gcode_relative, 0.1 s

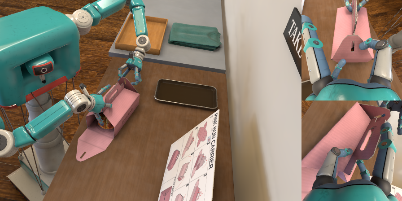R 378 114 113, -8 77 -63, 94 27 21, 8, tips 0 -7 120, 82 0 119, 0 14 123, -88 0 116. L 342 288 125, 22 -78 -58, -57 -59 57, 47, tips 0 31 113, 95 0 110, 0 -30 111, -95 0 109. Base. Camera 1077 -527 975, -44 61 -66, 77 63 8

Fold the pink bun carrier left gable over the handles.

T1 G91 G1 X-0.2 Y0.0 Z0.8 A0.0 B0.5 C-0.1 S0.0
T1 M100 (thumb) 0.0 3.0 -2.0
T1 M100 (index) -1.9 0.0 2.0
T1 M100 (middle) 0.0 -5.1 -3.1
T1 M100 (ring) 0.9 0.0 -0.1
T2 G91 G1 X0.0 Y0.0 Z0.0 A0.0 B0.0 C0.0 S47.3
T2 M100 (thumb) 0.0 0.5 1.0
